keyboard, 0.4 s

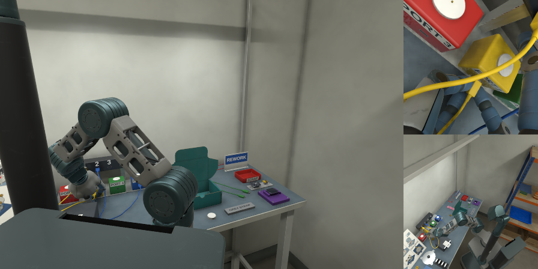R -449 513 872, -6 79 61, 93 -18 31, 5, tips 0 -9 156, 94 0 158, 0 15 159, -25 0 157. Base. Camera 543, 0 27 96, 100 0 0

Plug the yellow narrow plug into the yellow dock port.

> r4 w1 k2 j5 x5
